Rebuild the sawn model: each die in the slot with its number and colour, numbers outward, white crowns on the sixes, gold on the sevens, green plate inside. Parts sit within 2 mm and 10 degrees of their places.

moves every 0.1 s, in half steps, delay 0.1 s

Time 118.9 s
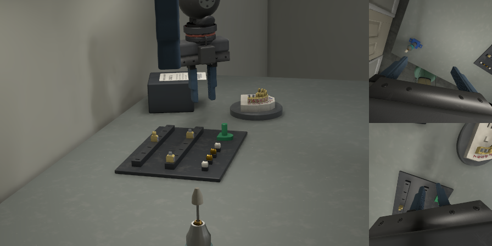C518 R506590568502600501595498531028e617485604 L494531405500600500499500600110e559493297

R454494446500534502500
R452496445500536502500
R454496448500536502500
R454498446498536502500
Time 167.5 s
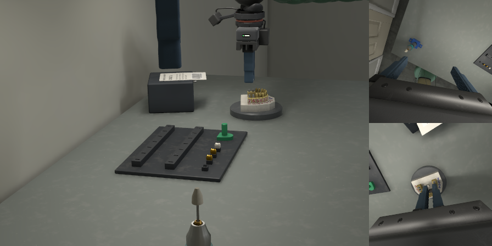C518 R534589602500600499521501598011e659535621 L494531405500600500499500600110e559493297

R507510505502498500500
R506504499
R505498497
hold
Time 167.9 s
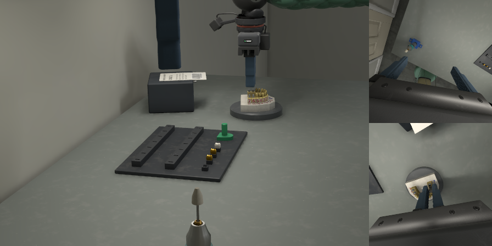C518 R535592604500600500519500598011e660539621 L494531405500600500499500600110e559493297

hold
hold
R505500497
R505506497
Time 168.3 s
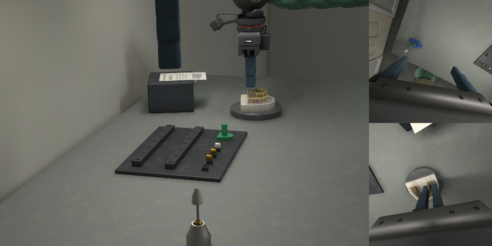C518 R535592604500600500519500598011e661539621 L494531405500600500499500600110e559493297

R506508499498500500500
R506508499
R505506497
R505506497
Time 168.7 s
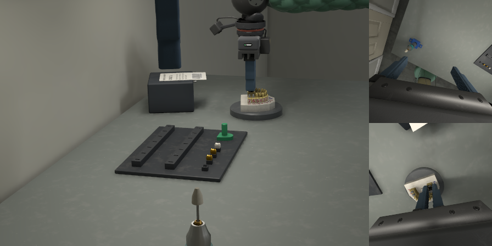C518 R535595604500600499520501598011e661539621 L494531405500600500499500600110e559493297

hold
hold
hold
R506498499500500500510
R506498499500500500505
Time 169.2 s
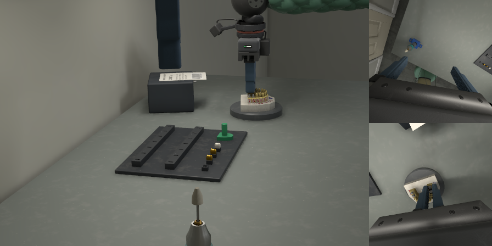C518 R535596603500600499520501598011e661539621 L494531405500600500499500600110e559493297

hold
hold
hold
R505484497
